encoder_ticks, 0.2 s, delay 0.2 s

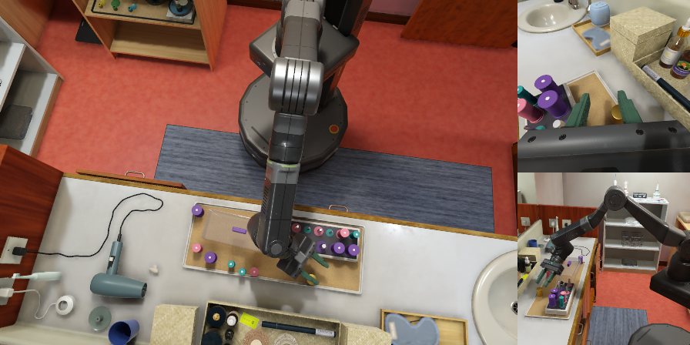R joints -40 68 53 70 54 74, 508 559 94, -20 81 -54, 97 24 0, 43. Torso joints 404. Camera 621 437 1073, -18 -21 -96, -74 67 0
1598,2827,2650,2839,2659,2889,43,404

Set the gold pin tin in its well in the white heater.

1611,2873,2595,2850,2663,2892,43,404
